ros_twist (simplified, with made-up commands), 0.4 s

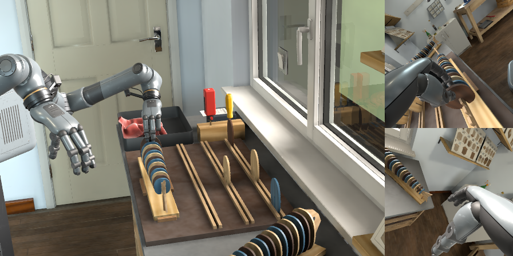R 605 -134 1208, 0 0 -100, 100 0 0, 96, tips 17 -13 122, 29 106 123, 6 107 125, -18 107 121. L 236 532 966, 9 -12 -99, -68 72 -15, 5, tips 16 -37 123, 25 -60 124, 6 -59 125, -14 -43 56. Base. Camera 1608 -945 1727, -58 73 -34, 79 61 -5

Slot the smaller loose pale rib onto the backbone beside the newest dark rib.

right_twist: {linear: {x: 0.000, y: 0.000, z: 0.000}, angular: {x: 0.00, y: 0.00, z: 0.00}}
right_gripper: {position: 0.096}
right_thumb: {thumb_x: 0.000, thumb_y: 0.000, thumb_z: 0.000}
right_index: {index_x: 0.000, index_y: 0.000, index_z: 0.000}
right_middle: {middle_x: 0.000, middle_y: 0.000, middle_z: 0.000}
right_ring: {ring_x: 0.000, ring_y: 0.000, ring_z: 0.000}
left_twist: {linear: {x: -0.004, y: 0.004, z: 0.015}, angular: {x: 0.00, y: 0.00, z: 0.00}}
left_gripper: {position: 0.011}
left_thumb: {thumb_x: 0.000, thumb_y: 0.007, thumb_z: 0.000}
left_index: {index_x: 0.001, index_y: -0.001, index_z: 0.000}
left_middle: {middle_x: 0.000, middle_y: -0.006, middle_z: 0.000}
left_ring: {ring_x: 0.000, ring_y: 0.004, ring_z: 0.011}
cmd_vel: {linear: {x: 0.000, y: 0.000}, angular: {z: 0.000}}
